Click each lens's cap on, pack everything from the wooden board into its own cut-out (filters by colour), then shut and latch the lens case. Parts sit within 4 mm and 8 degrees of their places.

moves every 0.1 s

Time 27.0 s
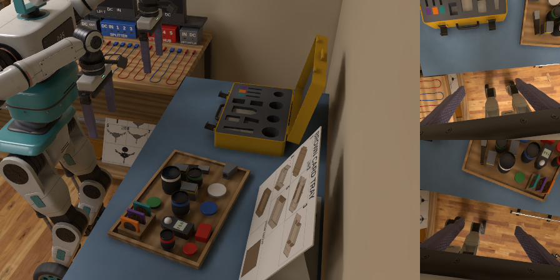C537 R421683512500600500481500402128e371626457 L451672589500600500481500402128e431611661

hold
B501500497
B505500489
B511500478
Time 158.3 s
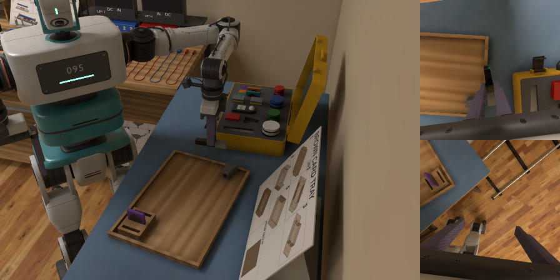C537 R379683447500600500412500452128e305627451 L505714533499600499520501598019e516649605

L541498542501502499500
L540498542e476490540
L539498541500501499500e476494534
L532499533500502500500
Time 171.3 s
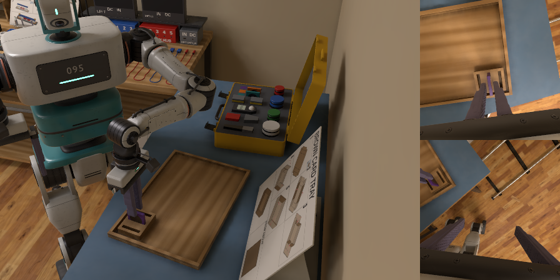C537 R379683447500600500412500452128e305627451 L450718456500600500460500408019e493659516

L500518500
L500509500
hold
L500500500
L500500500500500500481
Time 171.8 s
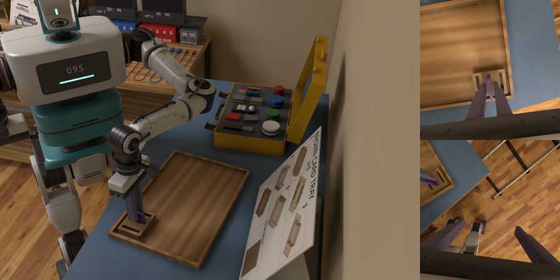C537 R379683447500600500412500452128e305627451 L450723456500600500460500408019e493661517

hold
hold
hold
hold
hold
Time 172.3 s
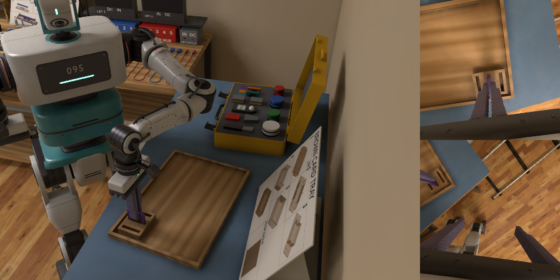C537 R379683447500600500412500452128e305627451 L450723456500600500460500408007e493661517

L500483500500501500500
L504467501500503500500
L523465505500507500500
L543472510500510500500e524483520
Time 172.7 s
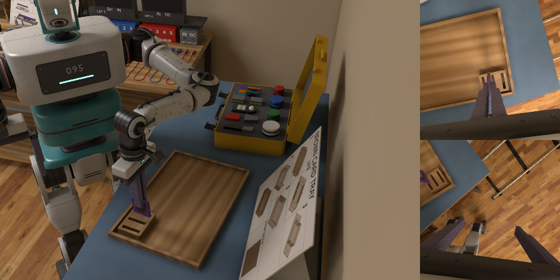C537 R379683447500600500412500452128e305627451 L457710457500600500453500412007e496656518

L555480512500511501500e528486527
L559487514501511500500
L560490514501511500500
L560491513500511499500
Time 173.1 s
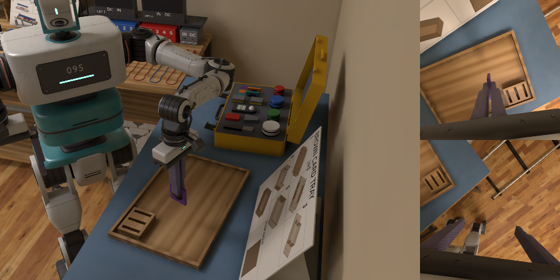C537 R379683447500600500412500452128e305627451 L483704463499600500439499421007e508652531

L561491513500511499500
L561490514500512499500
L561490514500513499500e512490522
L559490513500513499500
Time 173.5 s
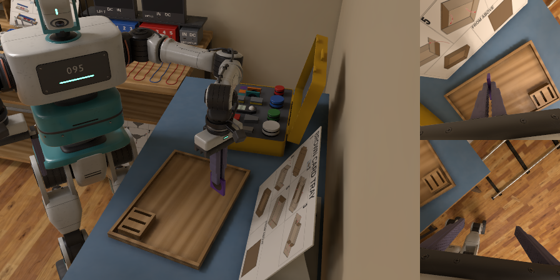C537 R379683447500600500412500452128e305627451 L510700469500600500425500434007e514649542

L548492510500510500500
L535495507500507499500
L519497504500504499500
hold
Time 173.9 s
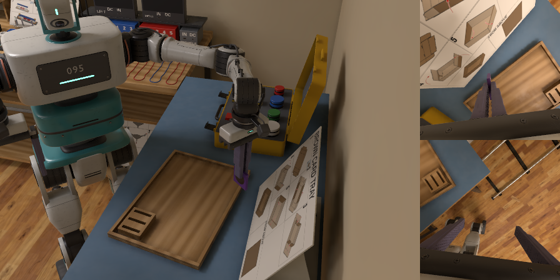C537 R379683447500600500412500452128e305627451 L523698472499600500419499441007e516647545

L500500500
hold
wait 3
L499500500
hold
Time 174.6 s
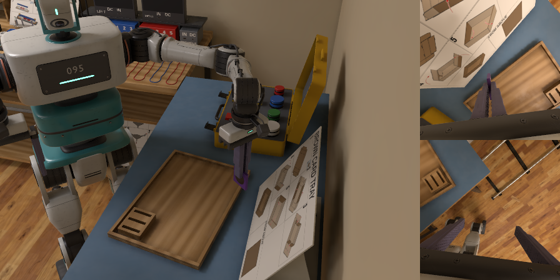C537 R379683447500600500412500452128e305627451 L523698472500600500419500441007e516648545

hold
hold
B500500502
B500500510
B500500520
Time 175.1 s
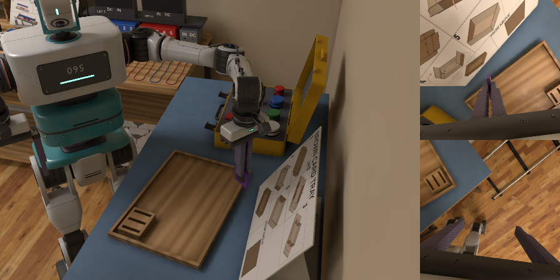C537 R381683447500600500413500450128e306627450 L524698475500600500420500440007e516648547

B500500530
R501500500 L501500501 B500500540
R501500500 B500500549
B500500556
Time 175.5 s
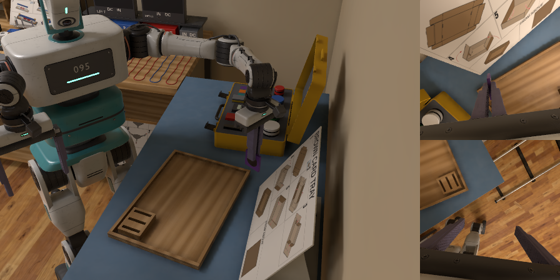C537 R394683447500600500420500441128e320627441 L533698491500600500428500431007e516648563

L500500501 B500500563
B500500569
R501500501 B500500573
B500500575
